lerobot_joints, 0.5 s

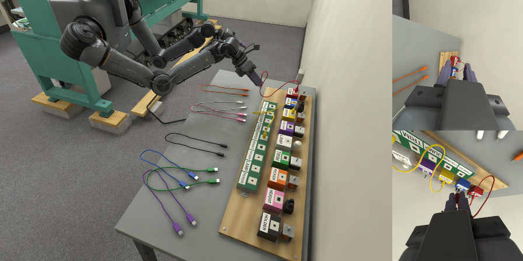R joints 48 -11 -33 67 53 -73 133, 735 -61 159, 70 -12 -71, -28 86 -42, 12. L joints 20 4 -12 111 14 -68 81, 659 200 199, 89 0 -45, 45 -13 89, 33. Torso joints 388. Base. Camera 568 -1006 734, -9 71 -69, 99 13 0
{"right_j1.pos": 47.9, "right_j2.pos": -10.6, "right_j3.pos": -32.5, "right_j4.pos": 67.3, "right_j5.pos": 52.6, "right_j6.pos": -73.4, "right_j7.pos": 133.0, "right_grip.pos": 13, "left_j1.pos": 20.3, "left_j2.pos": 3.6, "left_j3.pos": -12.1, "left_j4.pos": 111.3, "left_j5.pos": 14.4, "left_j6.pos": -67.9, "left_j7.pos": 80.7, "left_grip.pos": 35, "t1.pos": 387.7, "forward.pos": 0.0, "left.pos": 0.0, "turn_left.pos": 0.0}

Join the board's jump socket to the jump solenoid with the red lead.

{"right_j1.pos": 47.5, "right_j2.pos": -13.5, "right_j3.pos": -10.0, "right_j4.pos": 61.0, "right_j5.pos": 48.3, "right_j6.pos": -59.5, "right_j7.pos": 155.0, "right_grip.pos": 0, "left_j1.pos": 22.4, "left_j2.pos": 14.4, "left_j3.pos": -16.0, "left_j4.pos": 111.6, "left_j5.pos": -0.8, "left_j6.pos": -68.7, "left_j7.pos": 65.3, "left_grip.pos": 35, "t1.pos": 387.6, "forward.pos": 0.1, "left.pos": 0.2, "turn_left.pos": 0.0}
